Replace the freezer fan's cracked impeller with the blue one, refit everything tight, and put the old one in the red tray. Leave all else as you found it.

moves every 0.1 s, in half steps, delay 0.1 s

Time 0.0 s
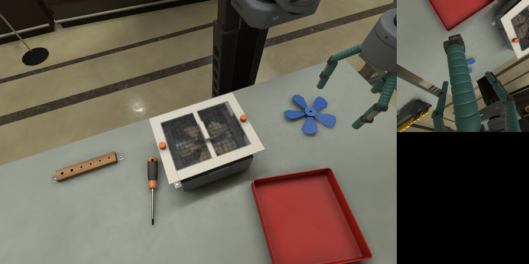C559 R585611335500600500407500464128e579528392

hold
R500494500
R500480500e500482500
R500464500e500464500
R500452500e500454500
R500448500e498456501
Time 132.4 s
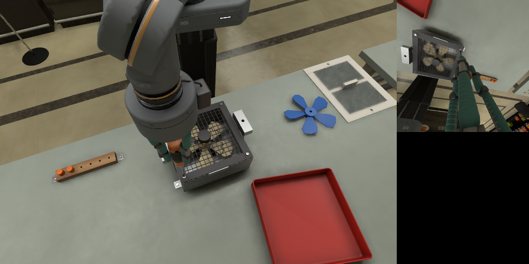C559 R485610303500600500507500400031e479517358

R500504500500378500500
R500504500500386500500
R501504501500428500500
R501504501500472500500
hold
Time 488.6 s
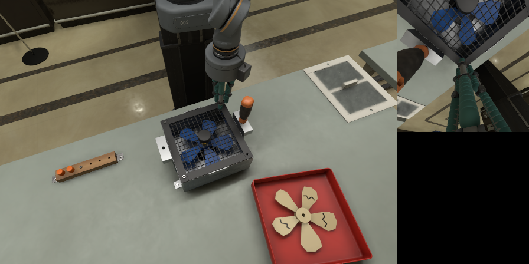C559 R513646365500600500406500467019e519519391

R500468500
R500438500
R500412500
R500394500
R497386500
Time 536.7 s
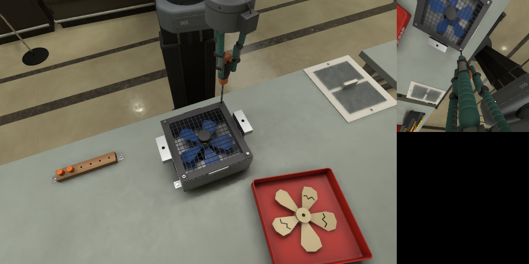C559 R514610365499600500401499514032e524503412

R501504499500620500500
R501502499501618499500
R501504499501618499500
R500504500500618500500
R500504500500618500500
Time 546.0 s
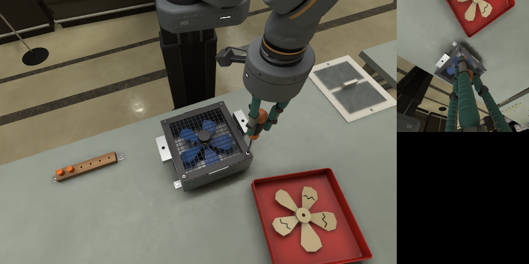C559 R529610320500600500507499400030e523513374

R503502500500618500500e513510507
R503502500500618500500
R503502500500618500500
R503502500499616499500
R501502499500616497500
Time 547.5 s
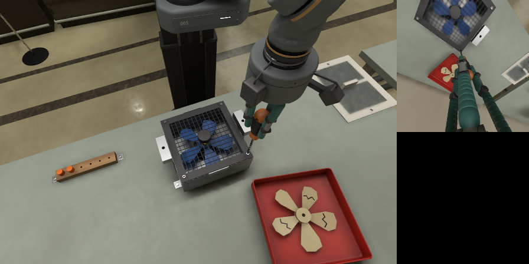C559 R530610319500600500505499600030e527520375

R500502500500616500500
R499502501500616500500e503512508
R499502501500618500500
R499502501500618500500
R500502500501608501500
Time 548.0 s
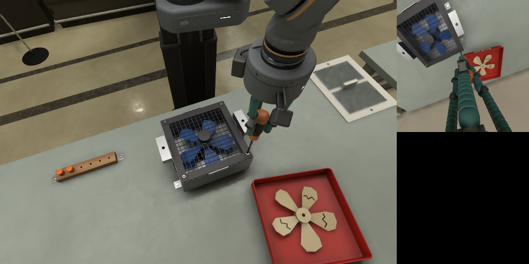C559 R529610319500600500591500542030e528522377

R500502500503568500500
R500502500501526499500
hold
hold
R501498501
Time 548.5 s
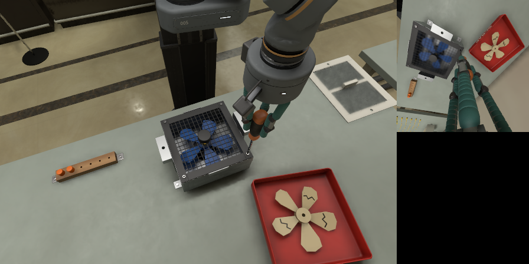C559 R529610319500600500600500502030e528523377

R500496500500490500500
R500496500500450500500
R500498500500408500500
R501500499500386500500e500496497
R501500499500382500500
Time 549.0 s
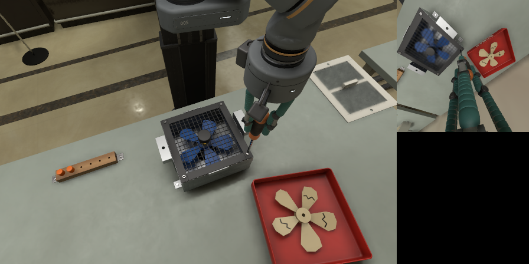C559 R529610319500600500589500546030e528522376

R501498501500382500500
R501498501500384500500
R500500500500382500500
R500500500500382500500
R500500500500382500500
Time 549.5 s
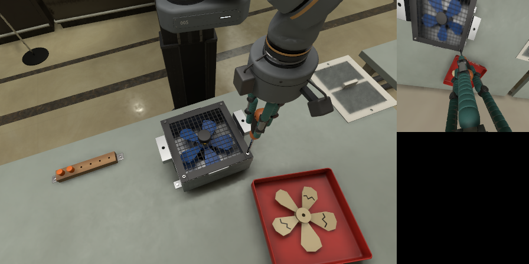C559 R530610319500600500499500600030e527519376

R501500501500382500500
R501500501500382500500e499496501
R499500501500382500500
R499498501500382500500
R499498501500382500500
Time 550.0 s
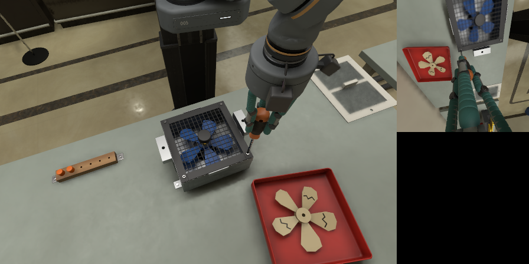C559 R530610320500600500411500545030e526517376

R499500501500382500500
R499500501500382500500
R500500500500382500500
R500500500500380500500
R499500499500380500500e497498497
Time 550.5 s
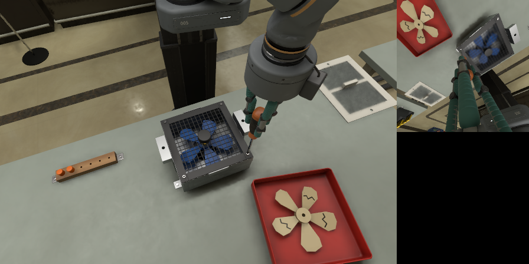C559 R530610320500600499419500442030e524514375

R499500499500382500500
R500500500500382500500
R500500500499382501500
R499504499500382500500
R499506499500398500500
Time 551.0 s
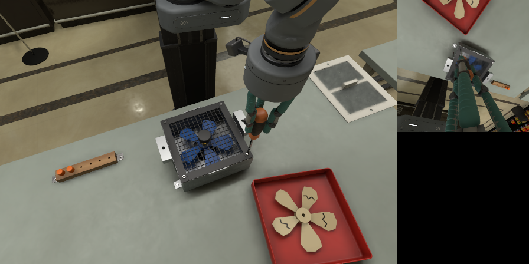C559 R529610320500600500515500401030e523513374

R500506500500478500500
R501506501500566500500
R503506500500610500500
R503504500500620500500
R501504501500622500500
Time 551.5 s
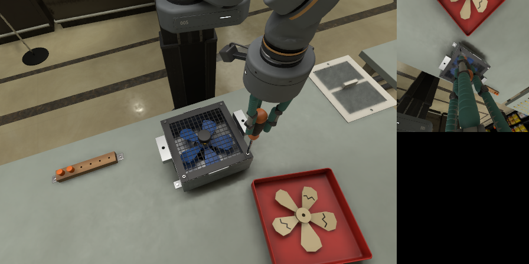C559 R529610320500600500491500400030e524513374

R500504500501622499500e510514504
R500504500501620499500
R503504500500620500500
R503504500500620500500
R501504499500622500500
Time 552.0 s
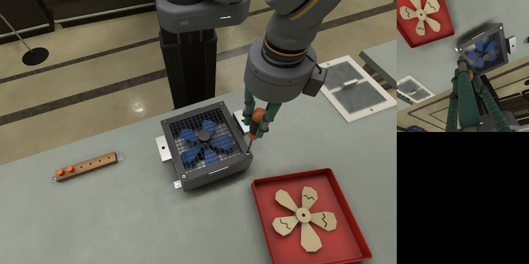C559 R530610320500600500407500463030e526516375

R501504499499620499500
R500504500499620499500
R499504499500620500500
R500504497500620500500
R500504497500622500500e507516504
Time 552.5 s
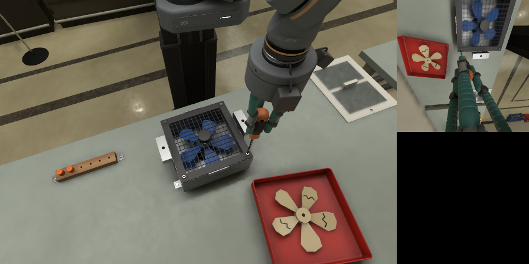C559 R530610320500600500424500565030e527518375

R499504499500622500500
R500504500500620500500
R499504499500620500500
R499504499500622500500
R499504499500622500500
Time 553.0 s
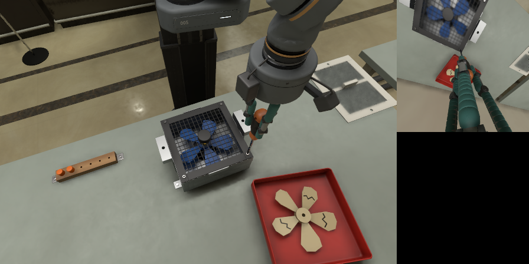C559 R530610319500600500524500597030e527520376

R500504500500620500500
R500504500500620500500
R499504501500620500500
R499504501500612500500e503516503
R500504500500572500500
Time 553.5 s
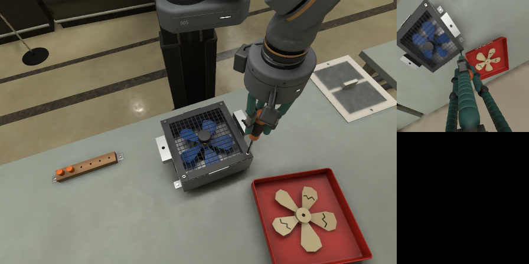C559 R529610319500600500599500515030e528523377

R500504500500528500500
hold
R500504500501502499500
hold
hold
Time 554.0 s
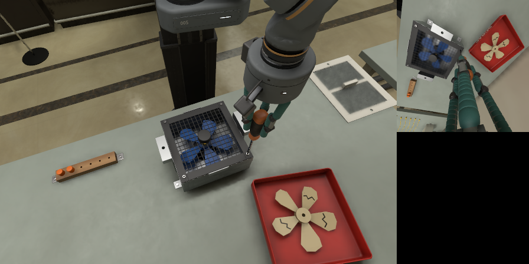C559 R529610319500600500600500502030e528523377

R500500500
R500496500500494500500
R501496499500456500500
R503498500500414500500
R500500500500394500500
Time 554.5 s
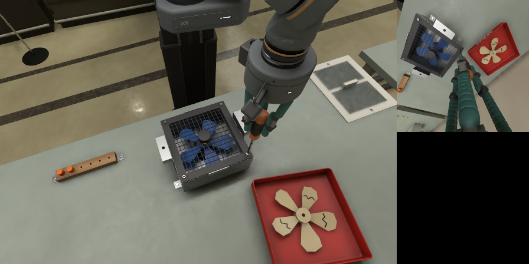C559 R530610319500600500594500534030e528522376

R500500500500390500500
R500498500500388500500
R501498501500388500500
R501500501500390500500
R500500500500390500500e499494501
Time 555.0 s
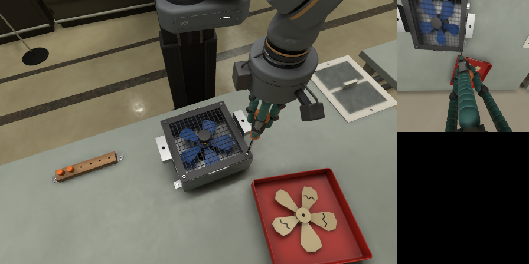C559 R530610319500600500520500598030e527519376

R501500501500390500500
R501500501500390500500
R500500500500390500500
R499498501500388500500
R499500501500388500500
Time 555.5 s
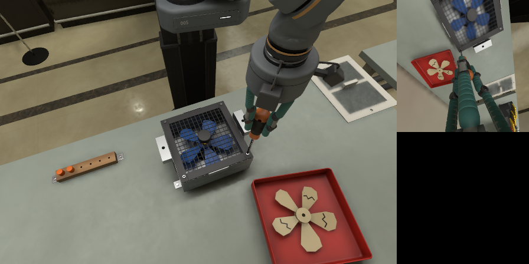C559 R530610319500600500426500568030e527517376

R499500501500390500500
R500500500500390500500e499498499
R500500500500390500500
R499502501500390500500
R499506501500404500500
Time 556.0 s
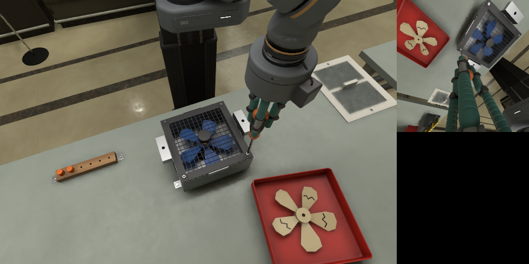C559 R530610320500600499407500463030e526515375

R499506499500478500500
R501506499500558500500
R501506499500598500500
R501506499500606500500
R501504499500606500500
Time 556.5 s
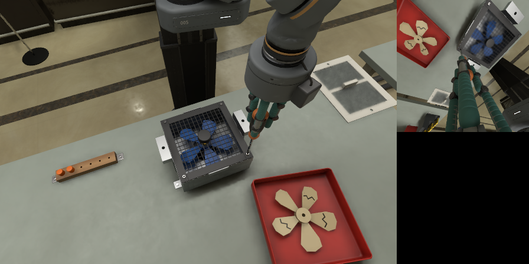C559 R530610320500600500401500511030e526516375

R501504499500606500500
R501504499500608500500e506514503
R501504499500608500500
R500504500500606500500
R499504499500600500500
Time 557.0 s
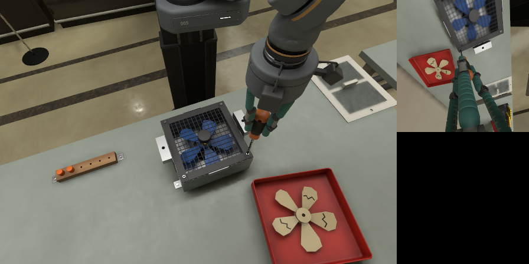C559 R530610319500600500453500588030e527519375

R499504499500564500500
R500504500500524500500
hold
hold
R500500500
R500498500500494500500
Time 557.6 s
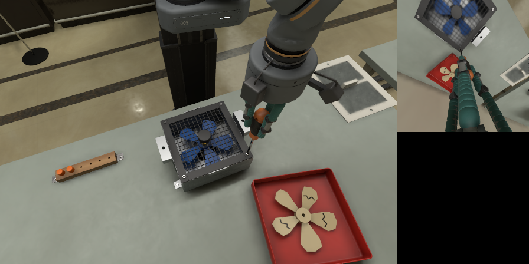C559 R530610319500600500479500598030e527519376

R500496500500452500500
R500496500500408500500
R499498501500386500500
R500500503500382500500
R500500500500382500500e499496501
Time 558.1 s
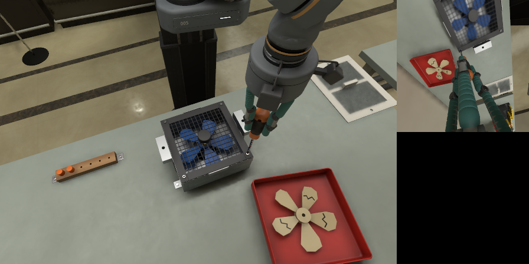C559 R530610320500600500423500564030e526516376

R499500501500382500500
R499500501500382500500
R499500501500382500500
R499500499501382501500
R499500499500382500500
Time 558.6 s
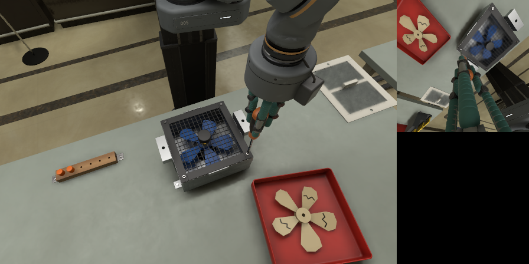C559 R530610320500600500408500461030e525515375

R500500500500382500500
R500498500500382500500
R500500500500382500500e496496499
R499500499500382500500
R500500500500382500500
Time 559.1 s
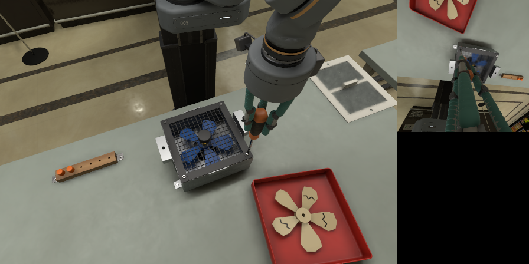C559 R529610320500600500493500400030e523513374

R499500499500382500500
R499500499500382500500
R500500500500388500500
R500498500500418500500
R500498500500450500500
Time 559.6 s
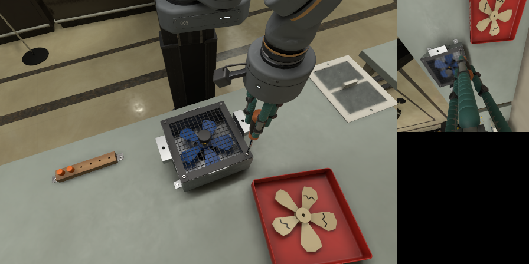C559 R529610319500600500586500448030e520511372

R500500500500466500500
R500500500500470500500
R501500499500472500500
R501500499500472500500e484496493
R501500499500472500500
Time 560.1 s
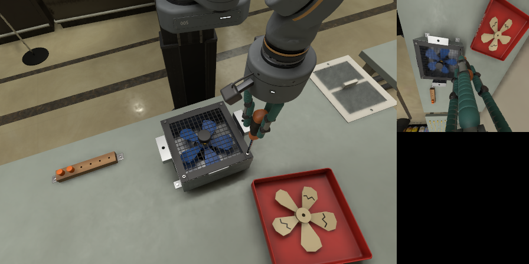C559 R530610319500600500596500473030e519511371

R497500500501472499500
R497498500500474497500
R499500501500480497500e450498486
R500500500501482499500e457506484
R501500499501482499500e459512485
